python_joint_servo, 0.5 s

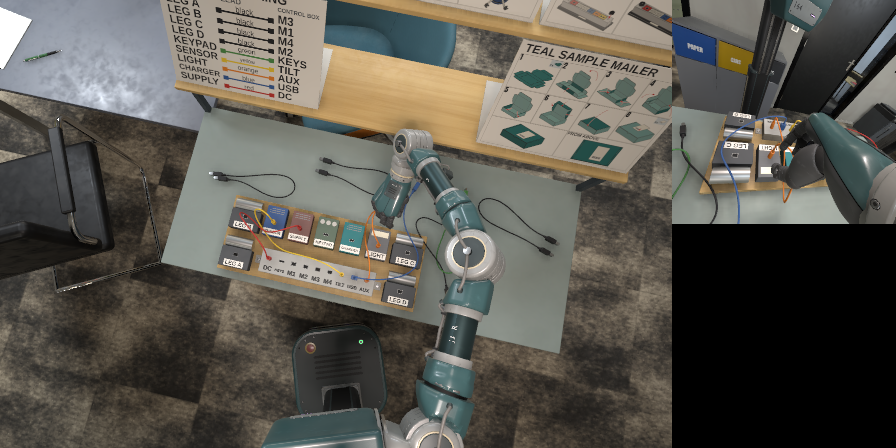R joints 89 27 -124 47 -35 104 58, 517 -212 1039, -31 -8 -95, -72 67 18, 12, tips 15 28 125, 16 65 125, 6 44 75, -10 40 66, -22 39 59. Torso joints 849. Base. Camera 338 -41 2155, 16 -1 -99, -12 -99 -1
arm.servo_j([1.554, 0.480, -2.166, 0.825, -0.609, 1.812, 1.020])
arm.gripper.move(0.012)
arm.move_thumb(0.015, 0.028, 0.125)
arm.move_index(0.016, 0.065, 0.125)
arm.move_middle(0.006, 0.044, 0.075)
arm.move_ring(-0.010, 0.040, 0.066)
arm.move_little(-0.022, 0.039, 0.059)
torso.move(0.849)
base.move(0.000, 0.000, 0.000)

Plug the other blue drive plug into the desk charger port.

arm.servo_j([1.529, 0.206, -2.331, 0.633, -1.005, 1.995, 0.556])
arm.move_thumb(0.015, 0.028, 0.124)
arm.move_index(0.015, 0.066, 0.124)
arm.move_little(-0.021, 0.040, 0.059)
